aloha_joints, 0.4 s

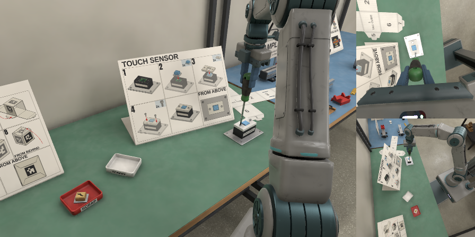R joints 57 29 0 83 1 69 55, 366 -458 228, 0 2 -100, -93 38 1, 31. Torso joints 460. Base. Camera 29 373 636, 50 -67 -54, -79 -61 2
[0.991, 0.502, 0.004, 1.449, 0.012, 1.207, 0.967, 0.28, 0.460, 0.000, 0.000, 0.000]

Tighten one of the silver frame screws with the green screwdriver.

[0.873, 0.503, -0.175, 1.465, 0.123, 1.190, 1.795, 0.23, 0.459, 0.000, 0.000, 0.000]
